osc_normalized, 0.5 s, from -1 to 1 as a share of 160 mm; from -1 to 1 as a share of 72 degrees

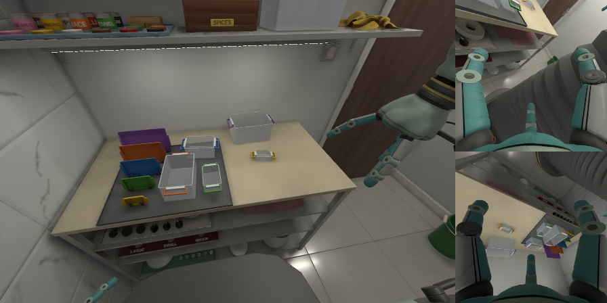R 336 -378 367, 12 25 -96, -2 97 25, 142, tips 0 -82 147, 71 41 147, -71 41 147. L 182 218 113, 52 -79 -32, -9 -43 90, 142, tips 0 82 147, 71 -41 147, -71 -41 147. Base. Camera 104 -15 639, 74 -12 -67, -17 -99 0

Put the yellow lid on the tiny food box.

[0.265, 0.187, -0.050, 0.266, -0.151, -0.034, -1.00, 0.000, 0.000, 0.000, 0.000, 0.000, 0.000, 0.000, 0.000, 0.000, -0.002, -0.002, 0.001, 0.000, 0.000, 0.000, -1.00, 0.000, 0.000, 0.000, 0.000, 0.000, 0.000, 0.000, 0.000, 0.000, 0.000, 0.000, 0.000]
